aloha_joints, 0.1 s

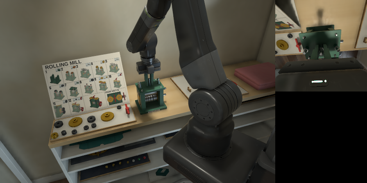R joints 7 32 105 0 42 24, 445 -112 149, 1 0 -100, -51 -86 0, 15. Torso joints 478. Camera -110 457 629, 63 -55 -55, -70 -71 -9
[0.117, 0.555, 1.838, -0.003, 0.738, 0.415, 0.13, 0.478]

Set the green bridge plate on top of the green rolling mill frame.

[0.117, 0.555, 1.840, 0.000, 0.736, 0.414, 0.25, 0.478]
